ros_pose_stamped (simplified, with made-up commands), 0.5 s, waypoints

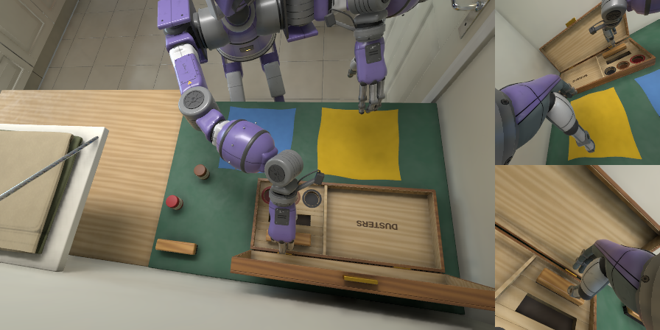R 755 12 101, 12 -5 -99, 95 -27 13, 36, tips 15 21 124, 24 72 125, 7 72 125, -10 40 65. L 431 273 210, 0 0 -100, -100 -1 0, 96, tips 15 12 123, 21 -106 124, 4 -106 125, -13 -107 122. Base. Camera 826 20 838, -37 -11 -92, 15 97 -17
right_pose: {position: {x: 0.7546, y: 0.0123, z: 0.1009}, orientation: {x: 0.797, y: 0.600, z: 0.033, w: 0.058}}
right_gripper: {position: 0.0357}
right_thumb: {thumb_x: 0.0149, thumb_y: 0.0213, thumb_z: 0.1240}
right_index: {index_x: 0.0238, index_y: 0.0720, index_z: 0.1252}
right_middle: {middle_x: 0.0065, middle_y: 0.0721, middle_z: 0.1252}
right_ring: {ring_x: -0.0099, ring_y: 0.0403, ring_z: 0.0651}
left_pose: {position: {x: 0.4308, y: 0.2726, z: 0.2103}, orientation: {x: 0.709, y: -0.705, z: 0.000, w: 0.001}}
left_gripper: {position: 0.0960}
left_thumb: {thumb_x: 0.0150, thumb_y: 0.0120, thumb_z: 0.1231}
left_index: {index_x: 0.0211, index_y: -0.1057, index_z: 0.1242}
left_middle: {middle_x: 0.0040, middle_y: -0.1062, middle_z: 0.1253}
left_ring: {ring_x: -0.0126, ring_y: -0.1069, ring_z: 0.1215}
base: {forward: 0.0000, left: 0.0000, turn_left: 0.000}

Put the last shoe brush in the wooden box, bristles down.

right_pose: {position: {x: 0.7547, y: 0.0120, z: 0.1005}, orientation: {x: 0.798, y: 0.600, z: 0.033, w: 0.058}}
right_gripper: {position: 0.0358}
right_thumb: {thumb_x: 0.0150, thumb_y: 0.0216, thumb_z: 0.1240}
right_index: {index_x: 0.0238, index_y: 0.0727, index_z: 0.1252}
right_middle: {middle_x: 0.0065, middle_y: 0.0728, middle_z: 0.1252}
right_ring: {ring_x: -0.0099, ring_y: 0.0406, ring_z: 0.0656}
left_pose: {position: {x: 0.4702, y: 0.0913, z: 0.2116}, orientation: {x: 0.709, y: -0.705, z: 0.001, w: 0.002}}
